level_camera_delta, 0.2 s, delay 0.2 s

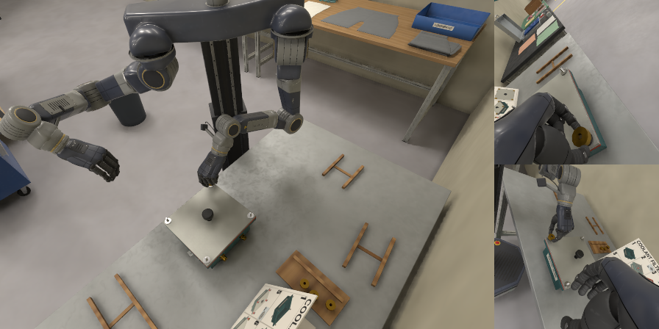R -469 595 498, -1 100 0, 100 1 -4, 40, tips 15 19 124, 21 74 126, 4 74 125, -13 75 122, -28 76 109. L -182 786 589, 0 100 0, 65 0 76, 13, tips 15 -28 124, 15 -68 125, 7 -45 63, -10 -43 56, -22 -42 51. Base. Camera 916, -4 76 65, 100 5 0

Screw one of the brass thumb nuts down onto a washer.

R500500500500500500501t500500500i500499500m500500500r500500500l500500500 L500501501500500500507t501505500i499496500m500500503r500501503l500501502 B500500500
